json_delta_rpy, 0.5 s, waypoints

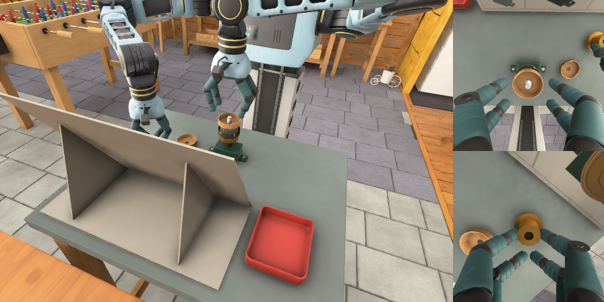R 489 -149 39, -1 0 -100, 65 -76 0, 25, tips 19 -20 132, 19 21 131, -19 10 128, -19 -9 128. L 404 41 155, 0 0 -100, 10 -100 0, 57, tips 19 37 131, 19 -37 131, -19 -37 131, -19 36 131. Base. Camera 900 278 458, -70 -34 -63, -46 89 3

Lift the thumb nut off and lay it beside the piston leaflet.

{"right": {"position": {"x": -0.7, "y": 0.4, "z": -7.5}, "rotation": {"roll": 0.1, "pitch": -0.3, "yaw": 0.1}, "grip": 0.09, "thumb": {"thumb_x": 0.0, "thumb_y": 6.0, "thumb_z": -2.0}, "index": {"index_x": 0.0, "index_y": -10.5, "index_z": -3.0}, "middle": {"middle_x": 0.0, "middle_y": 2.3, "middle_z": 0.6}, "ring": {"ring_x": 0.0, "ring_y": -2.0, "ring_z": 1.1}}, "left": {"position": {"x": 0.4, "y": 0.9, "z": -0.6}, "rotation": {"roll": -0.1, "pitch": -0.1, "yaw": 0.0}, "thumb": {"thumb_x": 0.0, "thumb_y": -0.1, "thumb_z": -0.3}, "index": {"index_x": 0.0, "index_y": -0.3, "index_z": 0.0}, "middle": {"middle_x": 0.0, "middle_y": -0.3, "middle_z": 0.0}, "ring": {"ring_x": 0.0, "ring_y": 0.3, "ring_z": 0.0}}}
